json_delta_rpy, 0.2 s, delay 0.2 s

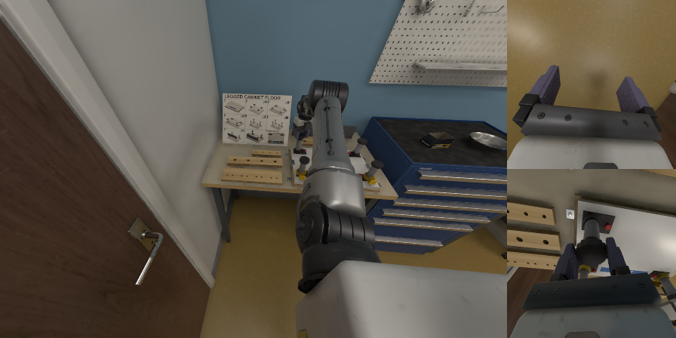R -21 -892 984, 1 0 -100, -94 -33 -1, 45. L 75 359 392, -31 43 -84, 93 31 -19, 94. Base. Head -85 44. Camera 167 -82 1490, 6 -72 -69, -100 -9 0

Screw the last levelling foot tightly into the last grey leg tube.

{"right": {"position": {"x": -0.2, "y": 0.6, "z": 0.6}, "rotation": {"roll": 0.4, "pitch": -0.2, "yaw": -24.1}, "grip": 0.42}}
